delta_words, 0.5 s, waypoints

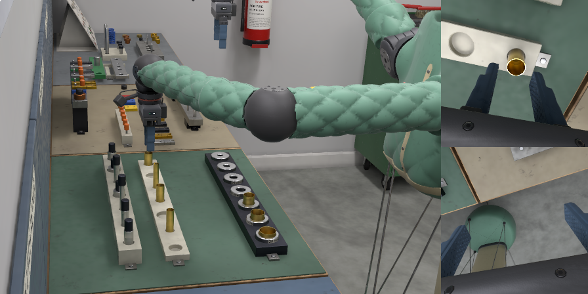R 18 433 2037, 0 100 0, -14 0 99, 110. L -166 661 1714, 0 100 0, -22 1 97, 38. Base. Camera 737, 2 36 93, 100 -5 0

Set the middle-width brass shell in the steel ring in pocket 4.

R right 1 up 1 near 1 tipaway 0 L left 2 down 31 tipaway 0 B500500500
